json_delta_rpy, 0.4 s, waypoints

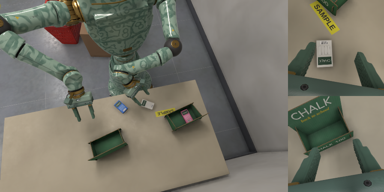R 523 -330 217, 70 -8 -71, -14 -99 -2, 57. L 502 -24 142, 51 36 -78, 58 -81 0, 68. Base. Camera 790 -141 1010, -32 14 -94, 35 94 1

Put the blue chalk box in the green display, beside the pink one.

{"right": {"position": {"x": -0.2, "y": 0.3, "z": 0.2}}, "left": {"position": {"x": 0.0, "y": 0.6, "z": 0.1}, "rotation": {"roll": -0.1, "pitch": 0.0, "yaw": 0.0}}, "base": {"forward": -30.9, "left": -47.5, "turn_left": -4.9}}
